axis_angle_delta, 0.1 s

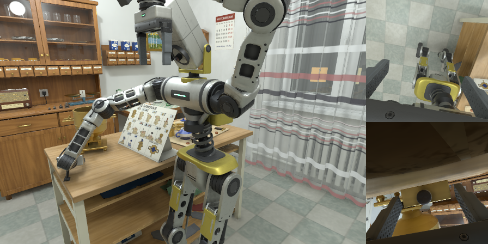R 428 -511 22, -28 -87 -40, 95 -31 0, 80. L 307 148 528, 0 0 -100, 0 -100 0, 110. Base. Camera 615 666 524, -59 -76 -27, -79 62 -1

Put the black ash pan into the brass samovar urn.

right position: -0.1 0.0 0.0; rotation: -0.99 0.14 0.01 2.1
